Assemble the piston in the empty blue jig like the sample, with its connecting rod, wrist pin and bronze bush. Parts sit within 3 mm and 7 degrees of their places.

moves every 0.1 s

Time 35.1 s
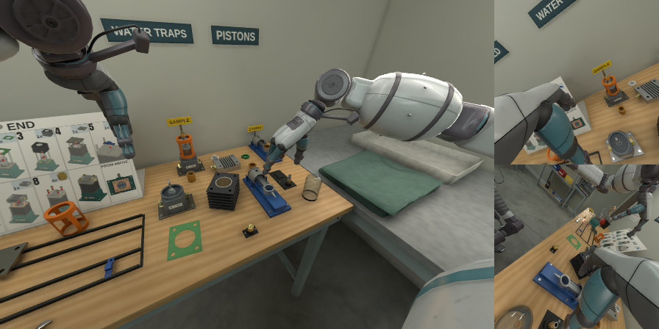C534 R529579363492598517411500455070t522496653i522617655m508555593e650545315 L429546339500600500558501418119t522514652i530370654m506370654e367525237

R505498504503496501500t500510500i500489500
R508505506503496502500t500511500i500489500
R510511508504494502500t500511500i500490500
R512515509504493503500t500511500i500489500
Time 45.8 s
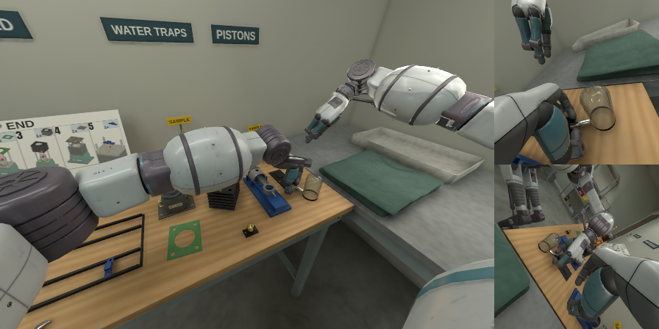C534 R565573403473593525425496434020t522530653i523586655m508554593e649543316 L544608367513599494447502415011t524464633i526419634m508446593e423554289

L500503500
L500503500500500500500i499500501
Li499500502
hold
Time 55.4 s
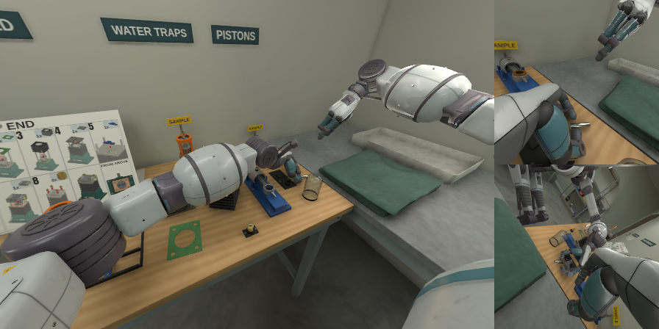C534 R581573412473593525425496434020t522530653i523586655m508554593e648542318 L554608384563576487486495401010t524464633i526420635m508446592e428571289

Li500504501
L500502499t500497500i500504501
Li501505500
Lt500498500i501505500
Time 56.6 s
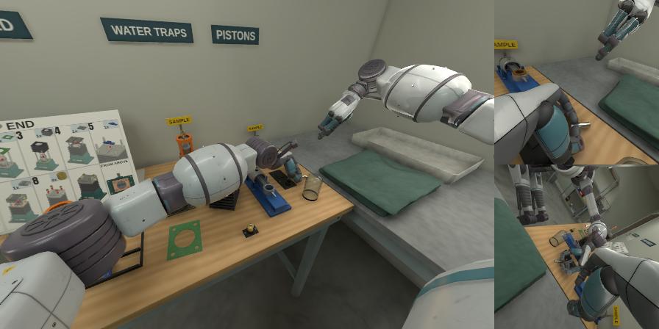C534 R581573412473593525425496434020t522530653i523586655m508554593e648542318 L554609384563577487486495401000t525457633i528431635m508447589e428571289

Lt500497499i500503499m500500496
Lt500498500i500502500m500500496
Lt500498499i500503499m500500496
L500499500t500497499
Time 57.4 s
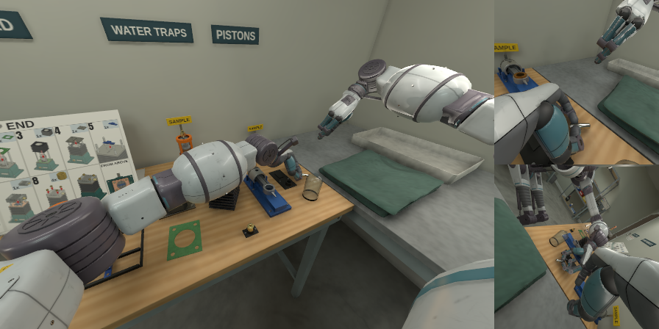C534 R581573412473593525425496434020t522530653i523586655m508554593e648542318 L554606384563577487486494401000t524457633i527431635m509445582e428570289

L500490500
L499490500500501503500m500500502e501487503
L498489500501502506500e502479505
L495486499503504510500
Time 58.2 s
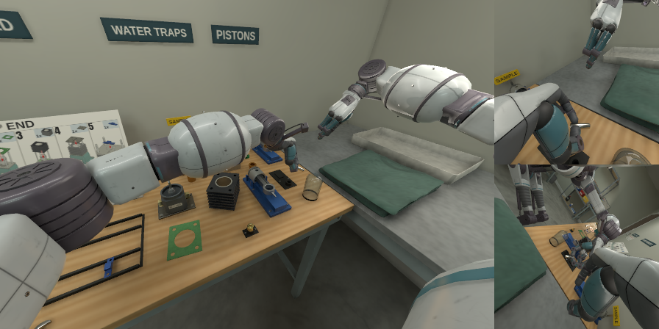C534 R581573412473593525425496434020t522530653i523586655m508554593e648542318 L546595383536593489476498403000t524457633i527431635m509445585e429552292

L487487497506506516500
L487488497506507516500e501468500
L486488497507507515500
L485489496508507515500
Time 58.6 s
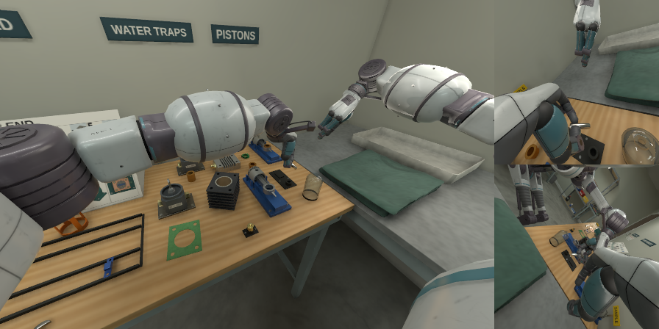C534 R581572412473593525425496434020t522530653i523586655m508554593e648542318 L539590382513599497467501406000t524457633i527431635m509445585e429539292

L485489496508506515500
R496501500 L485490496508506515500
R489502501499501499500 L485491496508507515500e497474495
R480504501498502498500 L484491496508507514500e495480495
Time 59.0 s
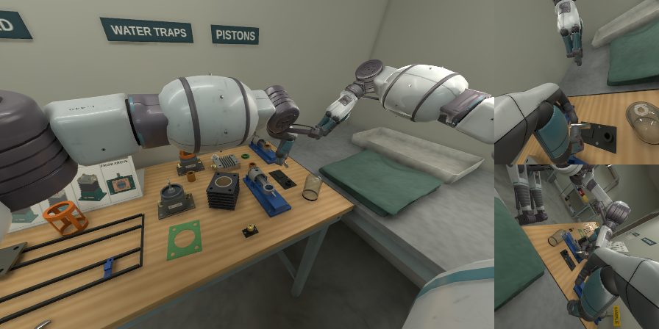C534 R577573413474593524424496435020t522530653i523586655m508554593e647542319 L532586380491599509457504410000t524457633i527431635m509445585e427528290

R470506501497503497500 L483491495509506514500e493492496
R464507502497503496500 L483493495510506514500e491498496
R461506502497503496500 L484492496510506513500e491488494
R462507501497503497500 L483494495510506513500e491488494
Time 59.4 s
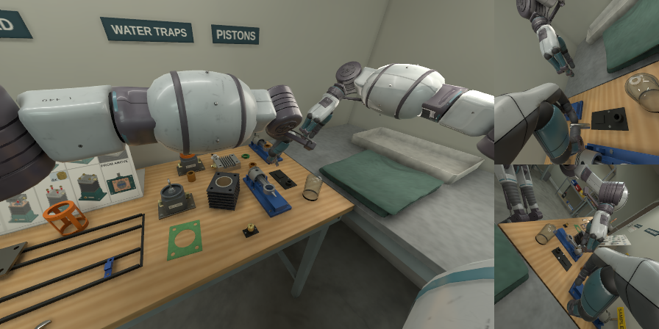C534 R562576413481596521421497439020t522530653i523586655m508554593e642537324 L524582379473593525447508415000t524457633i527431635m509445585e424524288

R463507501497503497500 L484494495511507513500e486501494
R463507502497503497500e483492515 L483494495511507513500e486510495
R462507502497503497500 L481496495511506512500e482513494
R464508502497503497500 L482498495511506512500e482516494
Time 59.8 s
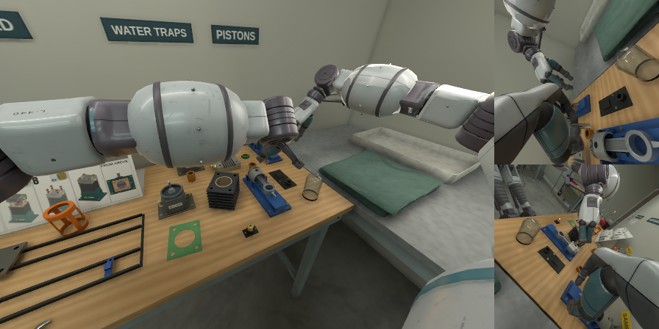C534 R546579413487598517418499442020t522530653i523586655m508554593e634534331 L515580377460580544437511423000t524457633i527431635m509445585e417527285

R466505502498503497500 L482498495512506512500e481518493
R473504501499502498500 L484501495511506510500e482518493
R481503501499501499500 L487504496510505508500e487510494
R490502501499501499500 L492507498507503506500
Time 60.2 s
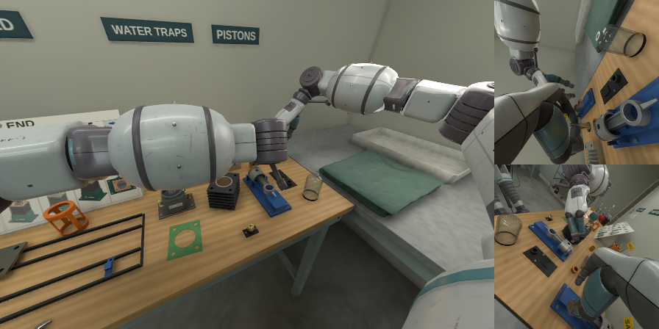C534 R536581414491599514417500445020t522530653i523586655m508554593e628531336 L509580376454566559430513430000t524457633i527431635m509445585e410533282

L497509499
L500509499501500501500
R501500500
hold
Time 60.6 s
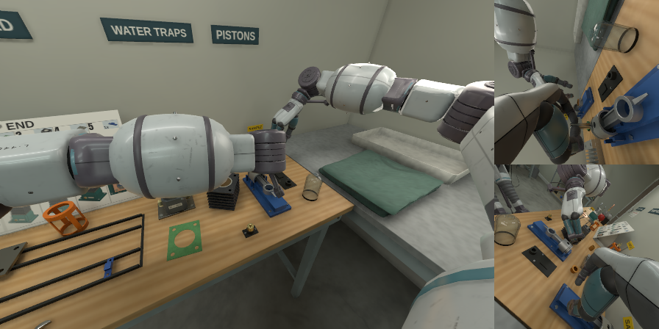C534 R535582414491599514416500445020t522530653i523586655m508554593e627531337 L508582376453564560429513431000t524457633i527431635m509445585e409535282

hold
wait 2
L500501500499506500500
L499501499499512500500
L498501498499515500500
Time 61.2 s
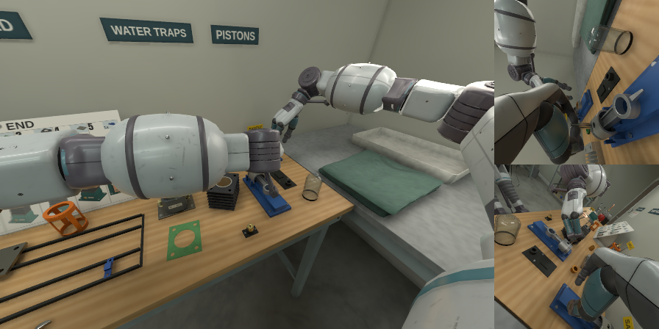C534 R535582414491599514416500445020t522530653i523586655m508554593e626531336 L508582376458565564423512437000t524457633i527431635m509445585e406535280

L498501498499517499500e480494486
L500501498498519499500
L499501499498519500500i501503499
L499501499498519499500t501497499m500500499
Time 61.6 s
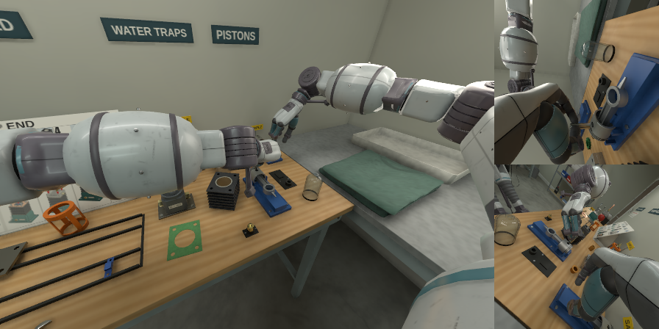C534 R535581414491599514416500445020t522530653i523586655m508554593e627531337 L509583376475566571409511459000t524457633i527431635m509445585e398532274

L499501499498518499500i501504498m500500498
L498500499499516499500m500500497
L499499499499513499500t500496499
L499500500499507499500
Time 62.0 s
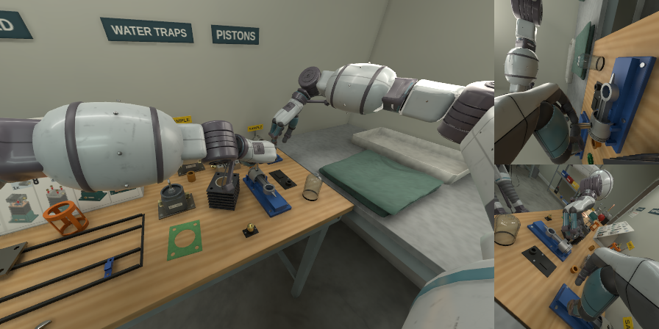C534 R535581414491599514416500445020t522530653i523586655m508554593e627531337 L509583375493567574402511481000t525457633i528431635m509445582e395524270

hold
Lt500498499i500503498
Li500503499m500500501
Lm500500502
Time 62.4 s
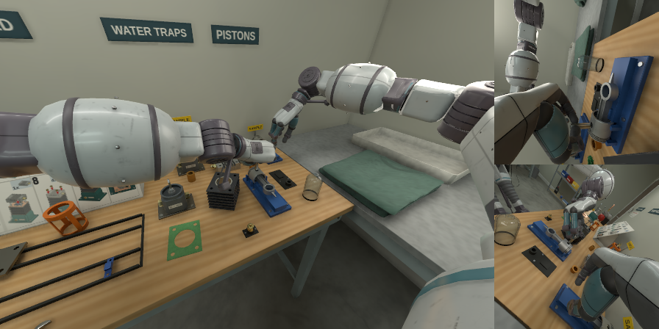C534 R535582414491599514416500445020t522530653i523586655m508554593e627531336 L509583375495567574402511483000t524457633i527431635m509445582e395522270

Lm500500503
hold
hold
L500501499502501499500
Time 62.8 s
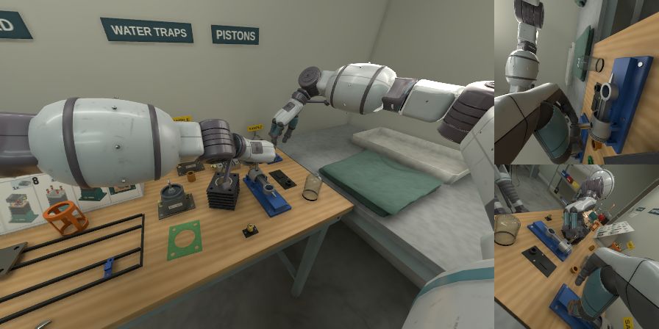C534 R535581414491599514416500445020t522530653i523586655m508554593e627531337 L509583375495567574402512483000t524457633i527431636m509445584e395522270

L500501498504500498500
L499501498504500498500
L499502499
L500502500
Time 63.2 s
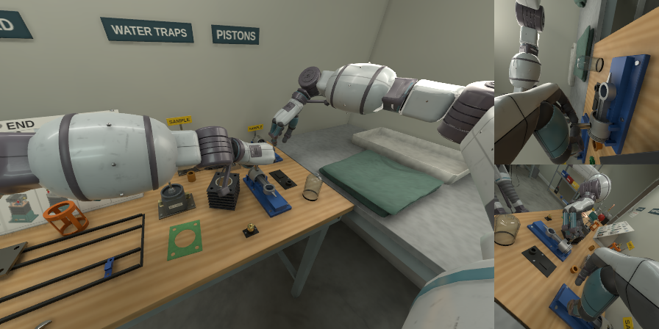C534 R535581414491599514416500445020t522530653i523586655m508554593e627531337 L509584375497564577402514484000t524457633i527431636m509445584e392530269

L501502500501500500500
L501503500
L500503500
hold
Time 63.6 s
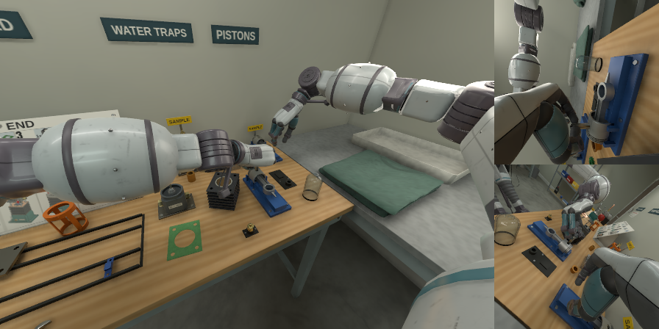C534 R535581414491599514416500445020t522530653i523586655m508554593e627531337 L509585375497564577402514484000t524457633i527431636m509445584e392532269

hold
hold
L500502500
L500504500
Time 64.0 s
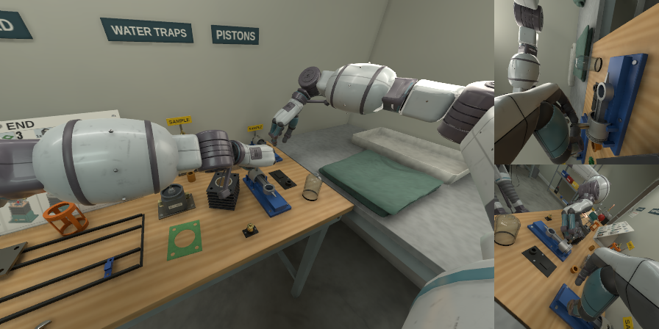C534 R535581414491599514416500445020t522530653i523586655m508554593e627531337 L509586375497564577402514484000t524457633i527431636m509445584e391532269

L500506500
L500507500
L500506500
L500505500
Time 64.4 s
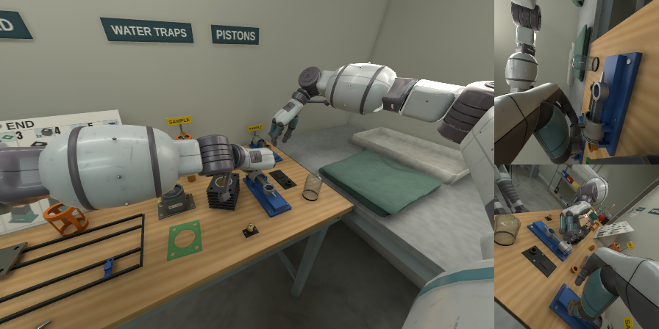C534 R535581414491599514416500445020t522530653i523586655m508554593e627531337 L509588375497564577402515484000t524457633i527431636m509445584e391535269

L500505500
L500505500e501501501
L500504500
L500503500
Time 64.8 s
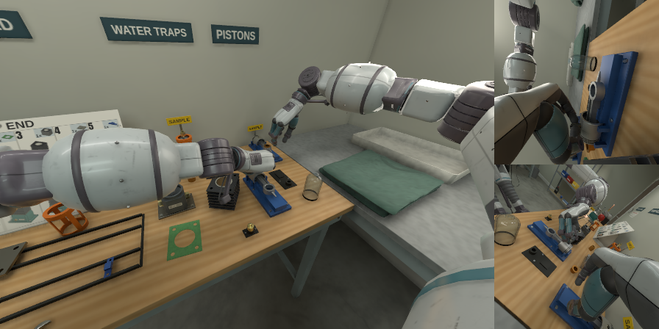C534 R535581414491599514416500445020t522530653i523586655m508554593e627531336 L510590375497564577402514484000t524457633i527431636m509445584e391536269

hold
hold
hold
R493500497499500500500t500496500i499505500 Lt500499500i500501499
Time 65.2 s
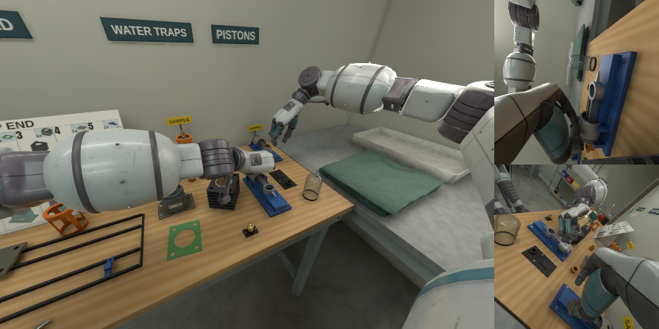C534 R535581414491599514416500445020t522530653i523586655m508554593e627531337 L509590375497564577402514484000t524457633i527431636m509445584e391537269

R483501493498500499500t500492500i499508500 L500499500t500499500i500501500
R469501487496500498500i499508500 Lt500501500i500499500
R458502482495500497500 Li500499500
R452505480495500496500t500498500 Lt500502500i500498500
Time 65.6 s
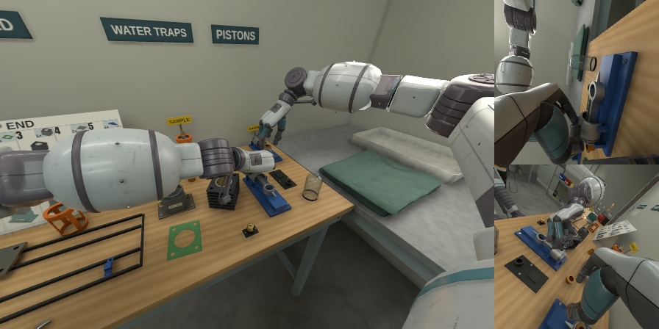C534 R520582407495600508416500445032t521523653i522595655m508554593e621528340 L509590375497564577402514484000t524458633i527430636m509445585e391536269

R452509480494500496500 L499498500t500502500
R460513483494500497500 L500494500t500505500i499495500
R471517487496500498500 L500488500t500508500i499490499m500500504
R485522492497500499500i500499500 L501483500t500506500m500501506
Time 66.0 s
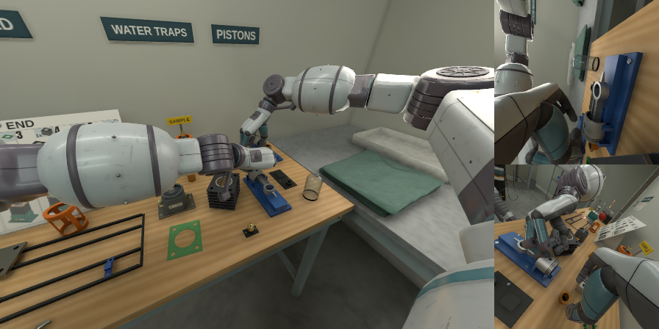C534 R505588400500600501416500445032t521522653i522595655m508554593e610525346 L509586375497564577402515484010t524464633i526423635m509445587e392534269

R495522497 L500480499t500502500m500500506
R500519500 L493481499t500499500m500500504
R500513500500500500500 L483482498
R499506500 L469486496m500500502
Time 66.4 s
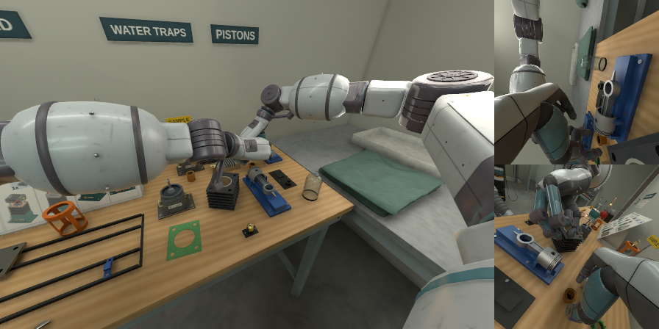C534 R504596399500600500416500445032t521522653i522595655m508554593e608527347 L504578374497563577402514484012t524465633i526419635m509446592e390525266

R499502500 L458491494
L452496493e477477469
Re501504500 L452499493e480475469
L452501493e483473469
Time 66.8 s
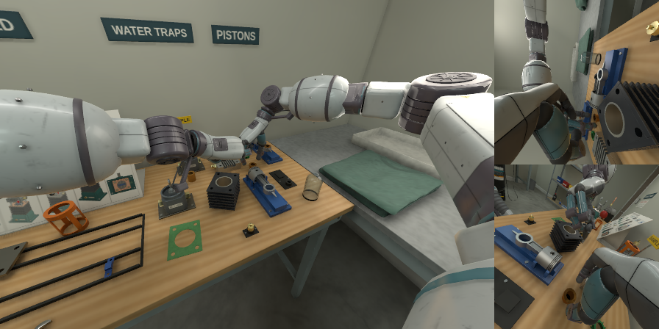C534 R505596399500600500416500445032t521522653i522595655m508554593e608528347 L484577371497563577402515484012t524464633i526419635m509446593e380516253

L454502494
L460501495
L467502495
L477502497
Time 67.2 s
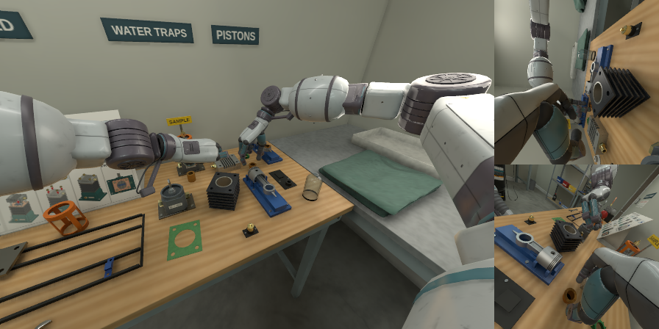C534 R505596400500600500416500445032t521522653i522595655m508554593e608529347 L467578368497563577402515484012t524464633i526419635m509446593e376506242

L487501499
R500500500 L495501500
hold
L500500500
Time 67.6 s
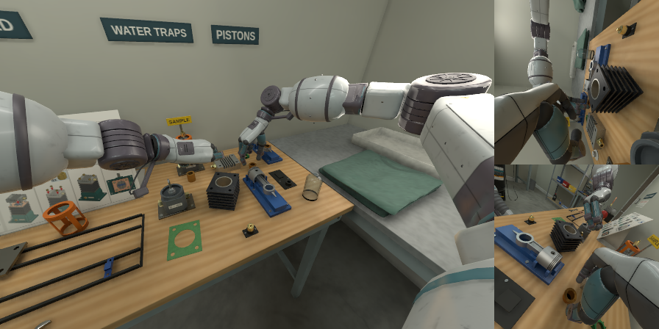C534 R504596399500600500416500445032t521522653i522595655m508554593e608529347 L465578368497564577402514484012t524464633i526419635m509446593e376503241

hold
Rt500502500i500498500
R501504500t500505500i500495500
R501508500
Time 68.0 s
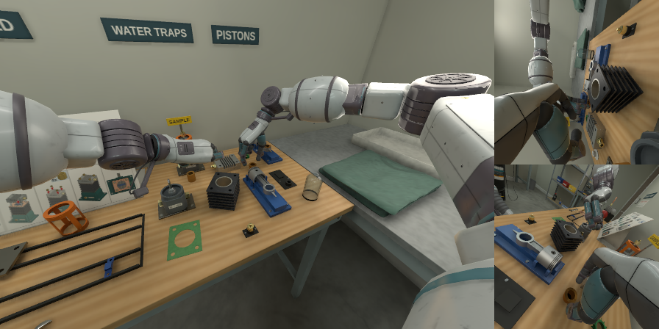C534 R505597399500600500416500445028t522525653i522592655m508554593e608529347 L465578368497564577402514484012t524464633i526419635m509446593e376503241

R501510499t500504500i501495500
R501509499t500504500i501495500
R501507500i501495500
R500505500t500504500i500495500
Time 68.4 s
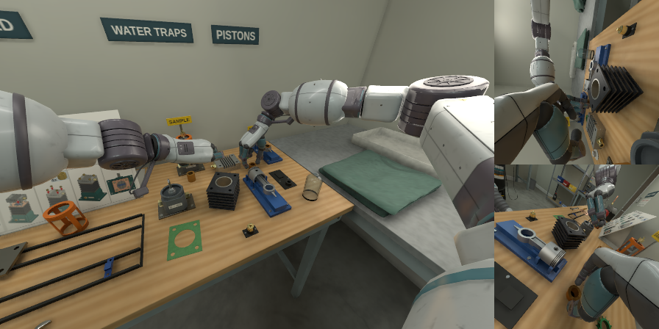C534 R505601399500600500416500445021t522529653i523586655m508554593e609530347 L465578368497564577402514484012t524464633i526419635m509446593e376503241

Rt500504500i500496500
Rt500504500i500496500
Rt500504500i501495500
Rt499500500i500499500
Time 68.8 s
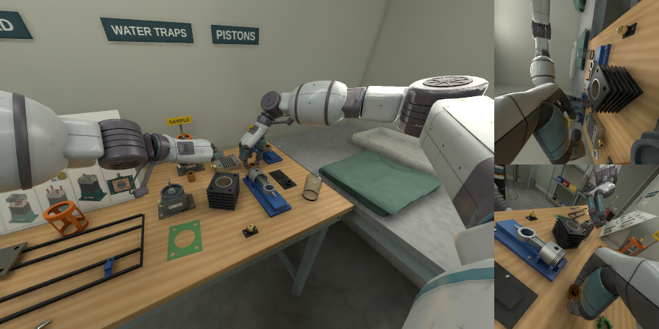C534 R505601399500600500416500445016t522532654i523583655m508554593e609530347 L465578368497564577402514484012t524464633i526419635m509446593e376503241

Rt500504499i500496499m500500499
Rt501509498i501492498m500499496
R500499500t501512497i501489497
R500496500m500500496
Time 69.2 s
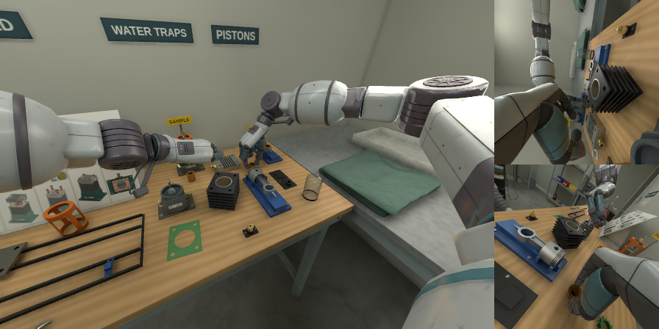C534 R505601399500600500416500445014t521533653i523582655m509553590e609530347 L465578368497564577402514484012t524464633i526419635m509446593e376503241

R500492500t501512497i502489497m500500496
R501485499m500500496
R501479496499501499500m500500496
R503470487498502499500m500500496
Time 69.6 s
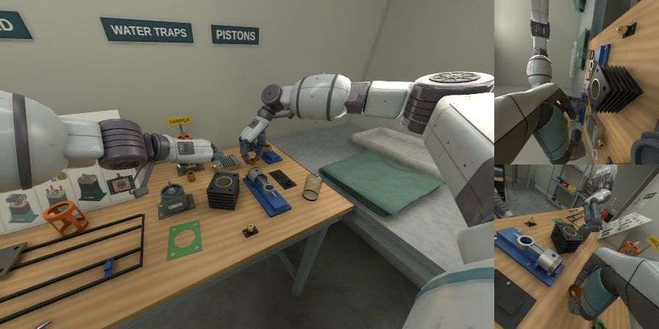C534 R505593398501600499416500446014t521533653i524582655m509554585e609528346 L465578368497564577402514484012t524464633i526419635m509446593e376503241

R506464477497503499500
R510467466497503498500t502511498m500500496
R512474458497503498500
R513483453496503498500
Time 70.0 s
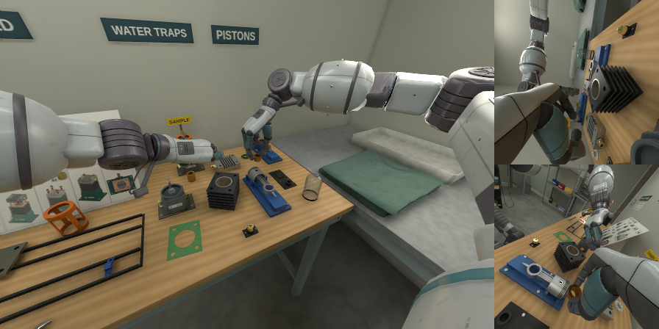C534 R510580382503600496413500450014t521533653i524581654m509554580e619525341 L465578368497564577402514484012t524464633i526419635m509446593e376503241

R514491451496503499500m500502498
R514499450496503499500e531517480
R513505452496503499500
R511512462496503499500
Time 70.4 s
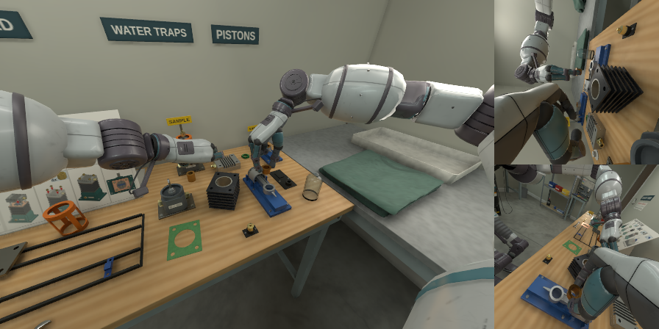C534 R516581361505599491411500454015t522533653i524581654m509556579e633531332 L465578368497564577402514484012t524464633i526419635m509446593e376503241

R507516473496502499500
R504517486
R501514496
R500508500
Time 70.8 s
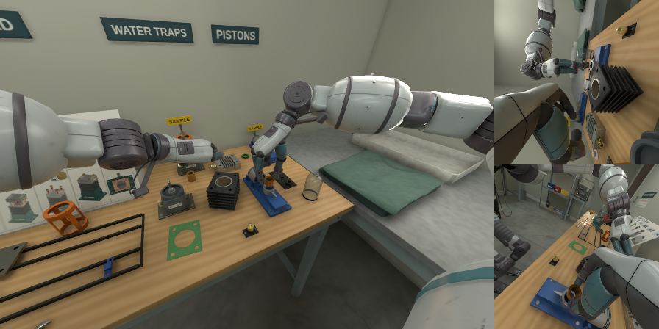C534 R518587356505599488411500455015t522533653i524581654m509556579e637534329 L465578368497564577402514484012t524464633i526419635m509446593e376503241

hold
hold
hold
hold
R500501500499501499500
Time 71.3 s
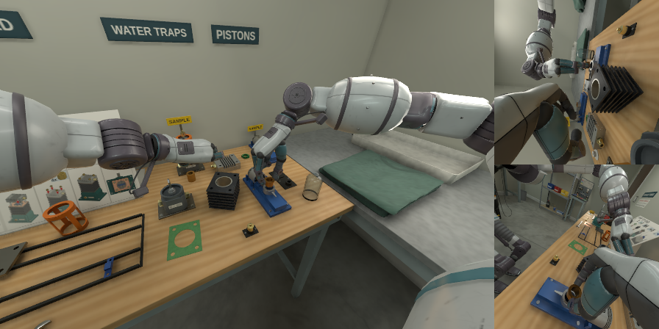C534 R518587356505599488411499455015t522533653i524581654m509556579e637534329 L465578368497564577402514484012t524464633i526419635m509446593e376503241

R500502499498501499500
R501502499498500499500
R501502500
R500503500499500500500
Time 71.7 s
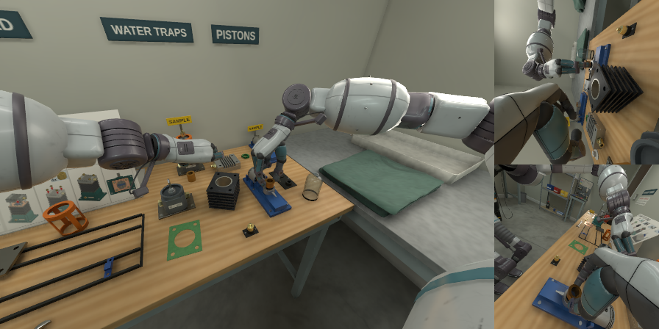C534 R518588355507599486410500456015t522533653i524581654m509556579e636534329 L465578368497564577402514484012t524464633i526419635m509446593e376503241

R500503500
R500503501
R500502501
R499501501
